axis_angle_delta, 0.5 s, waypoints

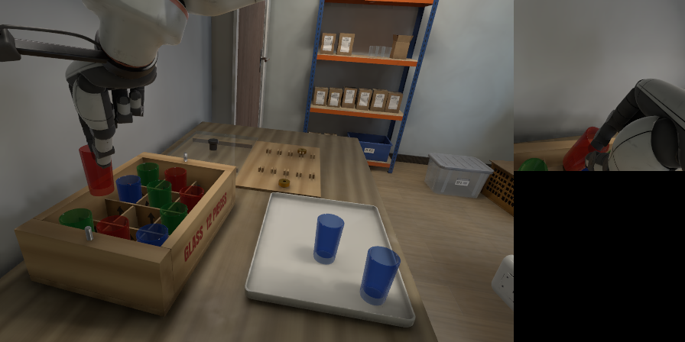R 852 -178 182, 14 -18 -97, 57 -79 23, 0, tips 22 57 176, 25 76 178, 9 64 89, -14 61 79, -31 60 72. Base. Camera 626 284 376, -5 -91 -42, -100 3 6

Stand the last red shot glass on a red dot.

position: -0.2 -0.1 -1.2; rotation: -0.30 -0.60 0.74 0.7; thumb: 0.3 1.3 -0.4; index: 0.2 -1.4 -0.5; middle: 0.0 0.0 0.0; ring: 0.0 0.0 0.0; little: 0.1 -0.1 0.0
base: 0.0 0.0 0.0
